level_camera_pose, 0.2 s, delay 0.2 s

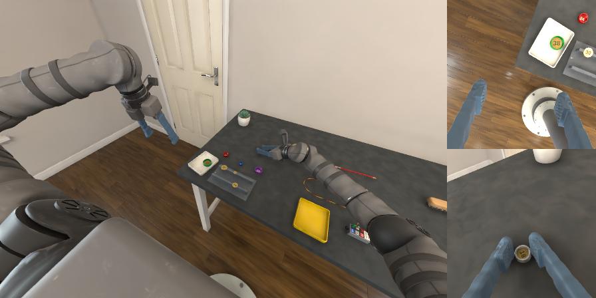R 213 569 603, -45 56 69, 84 0 55, 23. L -226 336 428, 7 98 19, 94 0 -34, 98. Camera 592, 0 68 73, 100 0 0
R553642401455556569584500555023 L444584357507598519594500466098

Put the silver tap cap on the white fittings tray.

R553640401455556569584500555017
